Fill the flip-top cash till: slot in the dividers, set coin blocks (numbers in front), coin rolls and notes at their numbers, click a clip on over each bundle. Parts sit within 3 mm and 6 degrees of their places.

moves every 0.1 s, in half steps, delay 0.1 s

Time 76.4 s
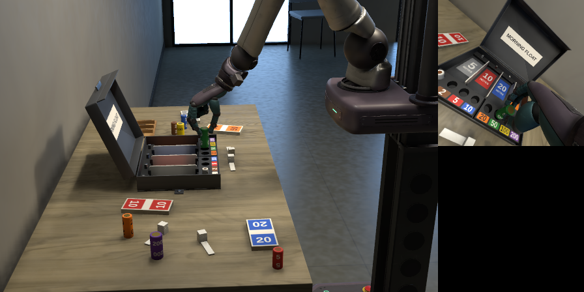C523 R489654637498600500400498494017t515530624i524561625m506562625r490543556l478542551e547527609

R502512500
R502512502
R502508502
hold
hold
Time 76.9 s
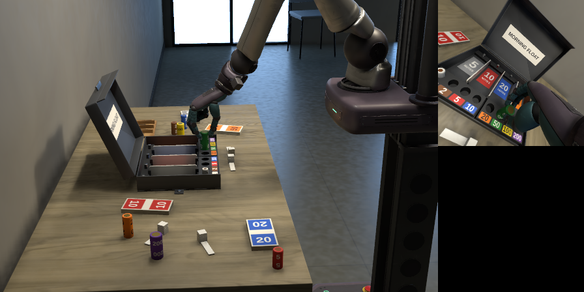C523 R489656636498600500400498494017t515530624i524561625m506562625r490543556l478542551e545529608

hold
R502508502
R502518502
R500526502
R500524502
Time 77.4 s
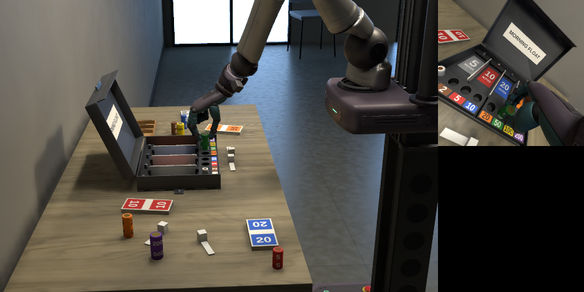C523 R489658636498600500400498494017t515530624i524561625m506562625r490543556l478542551e544530608

R502516502
hold
hold
hold
hold
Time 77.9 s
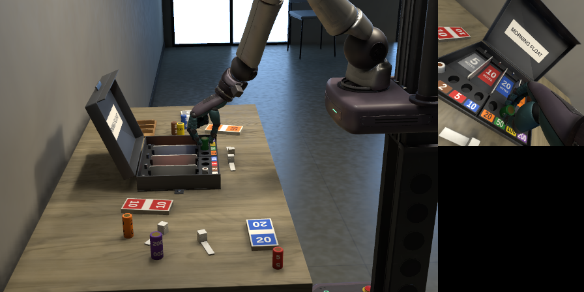C523 R489661636498600500400498494018t514529624i524561625m506562625r490543556l478542551e541533607

Rt500507498i499497499m500497499
R502498502t500499500i500499500m500499500
Rt500498500i500502500m500502500
Rt500496500i500504500m500504500
Rt500495500i500508500m500507500r500499502l500499501
Rt500497500r500498505l501498505
Ri500504500m500503500r500499504l500499503
R500498500t501500500r501497504l501498505
